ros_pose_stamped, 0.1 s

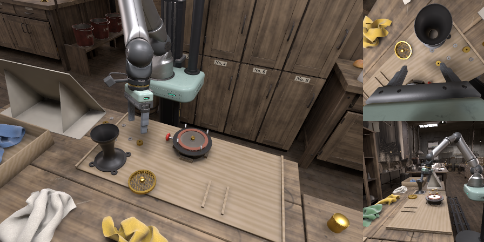R 541 157 156, 24 3 -97, -56 -81 -16, 87. Camera 1011 461 610, -74 -24 -62, -36 93 6
pose: {position: {x: 0.5413, y: 0.1574, z: 0.1561}, orientation: {x: -0.945, y: 0.304, z: -0.108, w: 0.052}}
gripper: {position: 0.0868}

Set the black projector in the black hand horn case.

pose: {position: {x: 0.5777, y: 0.1140, z: 0.1714}, orientation: {x: -0.894, y: 0.445, z: -0.047, w: 0.032}}
gripper: {position: 0.1098}
